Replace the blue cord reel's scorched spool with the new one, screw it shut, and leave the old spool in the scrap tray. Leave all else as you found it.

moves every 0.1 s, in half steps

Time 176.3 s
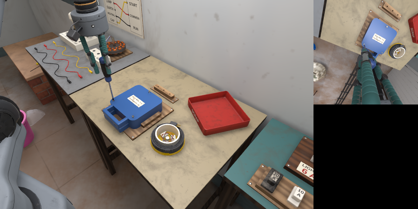C543 R448587398502600500589498546036e429496345

R502504496500394500500
R504504495500392500500
R505504496500390500500
R506504498500392500500
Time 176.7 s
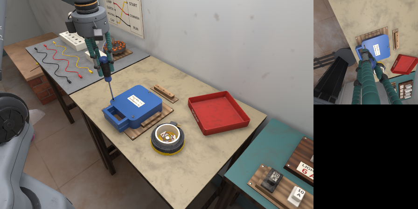C543 R448587397502600502529498596036e431494344

R506504501500402500500
R504496499500444500500
R500488500500498500500
R497488500499552498500
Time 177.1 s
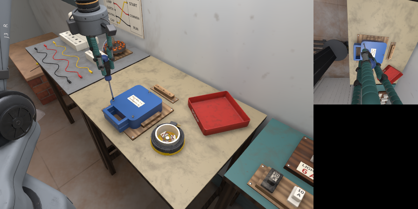C543 R449585397501600502504498600036e433493343

R494494502499592498500
R494500502499610498500
R495500504500614500500e483514507
R495500504500614500500
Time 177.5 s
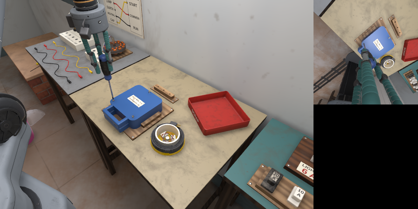C543 R448585398502600500576498565036e429494344

R495500504499612498500
R498500507499614498500
R500500507500614500500
R500500507500614500500
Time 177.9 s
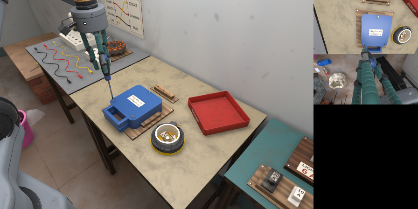C543 R447585399502600498599498486036e428497346

R502500506500612500500
R502500506499614498500
R505500504499614498500
R505500504500614497500
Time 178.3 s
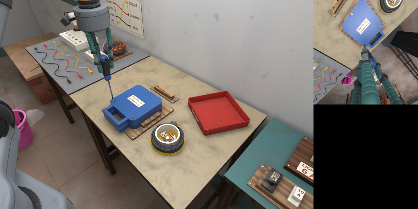C543 R448585400500600497554498416036e428500348

R504500502502614499500e496512501
R506500501500614500500
R507500500499614498500
R507500500499612498500
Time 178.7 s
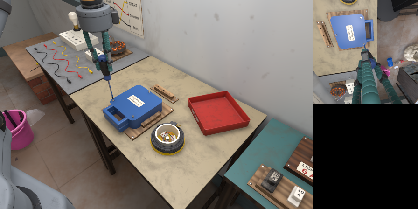C543 R449585400498600499472498404036e428502348

R506500498499614498500
R505500496499614498500
R504500495499614498500e492512493
R501500494500616500500
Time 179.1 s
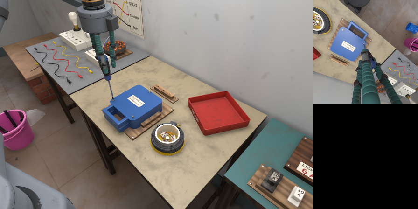C543 R450585400498600500409498458036e428504347

R501500494499606498500
R502504496499566498500
R502508499500524500500
R500508500
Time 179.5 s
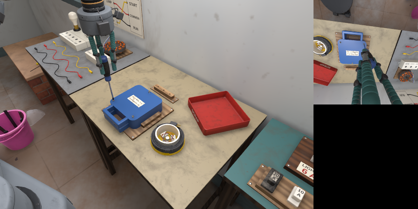C543 R450586399498600501400498498036e427505346

R500508500500500500500
hold
hold
hold
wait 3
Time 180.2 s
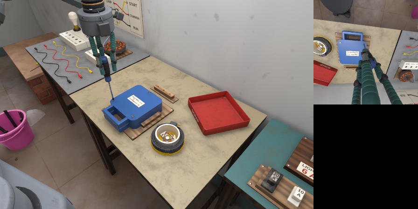C543 R450586399498600501400498498036e427505346

R500504503500492500500
R500504503500456500500
R499506506500416500500
R498506507501396502500
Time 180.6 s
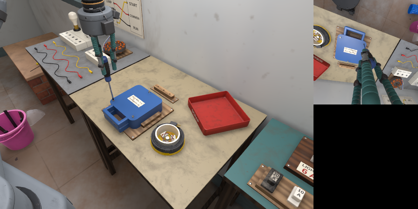C543 R450586399498600500406498467036e427505347

R496506505501392502500
R495506504503392500500
R495506504503392500500e498498504
R495506504501392502500
